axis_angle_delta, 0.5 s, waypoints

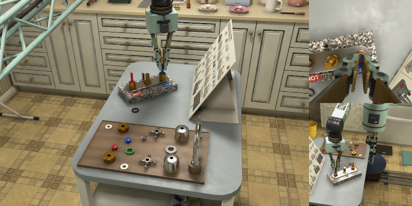R 1086 -190 114, 1 0 -100, 41 -91 0, 8. Base. Camera -140 -466 765, 80 21 -56, 23 -97 -3

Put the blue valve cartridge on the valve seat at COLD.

position: -0.1 -0.1 -0.2; gripper: 2.0
base: 0.0 0.0 0.0
